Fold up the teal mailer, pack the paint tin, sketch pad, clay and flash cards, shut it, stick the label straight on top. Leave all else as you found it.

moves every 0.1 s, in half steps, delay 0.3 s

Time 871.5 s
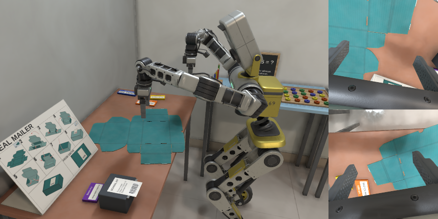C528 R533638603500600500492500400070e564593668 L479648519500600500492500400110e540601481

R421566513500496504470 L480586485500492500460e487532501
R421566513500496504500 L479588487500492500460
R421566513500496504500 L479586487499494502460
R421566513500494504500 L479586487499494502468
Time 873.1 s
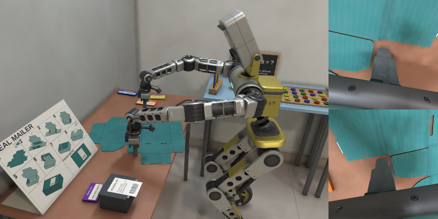C528 R467694615493600500502500400000e537629641 L467700511500600500502500400000e531626485

L500508500500500500500
hold
hold
R497506490499500502500 L499506517
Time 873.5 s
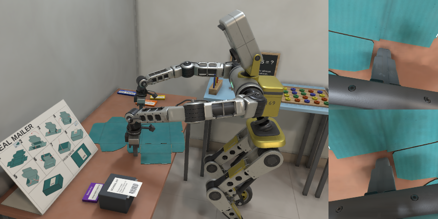C528 R464699615492600500502500400000e536633637 L467700511500600500502500400000e531626485

R496504483 L499504530
R497504481498498504500 L499500530
R497504486 L499496513
L500482504
L499468508
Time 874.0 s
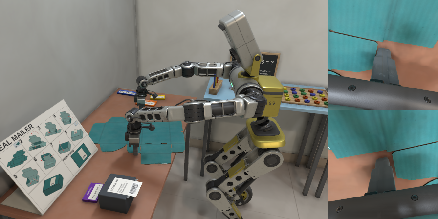C528 R464699614491600501502501400000e536632637 L467700515500600499502499400000e530626487

R498504488496500500500 L498458514
L498454521
L498454532
L498458542e496474524
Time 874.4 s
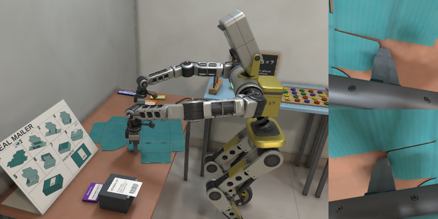C528 R464699614490600501503502400000e536632637 L467696516500600499503499400000e531623487

L498470553
L497486564
L498508568
L497520566
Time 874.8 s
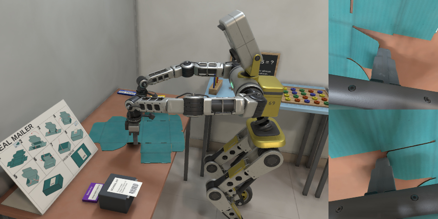C528 R464699614490600501503501400000e536633637 L466686521500600499503499400000e530619492

L497538559
L497548550
L497548533
L497540518
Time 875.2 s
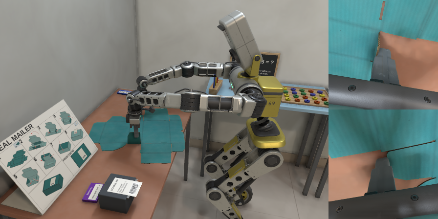C528 R464699614491600501503501400000e536633637 L466688536500600500502500400000e527622501

L499532508
R498504488 L498524504
R500504485
R499504480
